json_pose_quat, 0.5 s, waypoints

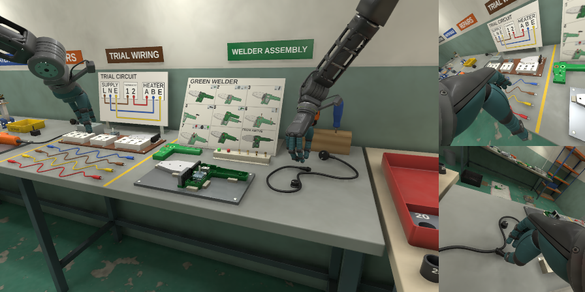R 161 -340 52, -12 -8 -99, -56 83 0, 19, tips 15 30 125, 24 64 126, 6 64 125, -10 40 66. L 223 300 195, 5 -14 -99, -97 -25 -1, 96, tips 15 12 123, 21 -106 124, 4 -106 125, -13 -107 122. Base. Camera -571 6 399, 93 -10 -36, -13 -99 -4
{"right": {"position": [0.161, -0.340, 0.052], "rotation": [0.067, 0.291, -0.954, 0.021], "gripper": 0.019, "thumb": [0.015, 0.030, 0.125], "index": [0.024, 0.064, 0.126], "middle": [0.006, 0.064, 0.125], "ring": [-0.010, 0.040, 0.066]}, "left": {"position": [0.223, 0.300, 0.195], "rotation": [0.042, 0.787, -0.612, 0.063], "gripper": 0.096, "thumb": [0.015, 0.012, 0.123], "index": [0.021, -0.106, 0.124], "middle": [0.004, -0.106, 0.125], "ring": [-0.013, -0.107, 0.122]}, "base": [0.000, 0.000, 0.000]}

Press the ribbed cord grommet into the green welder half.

{"right": {"position": [0.158, -0.342, 0.020], "rotation": [0.071, 0.290, -0.954, 0.020], "gripper": 0.020, "thumb": [0.015, 0.029, 0.125]}}
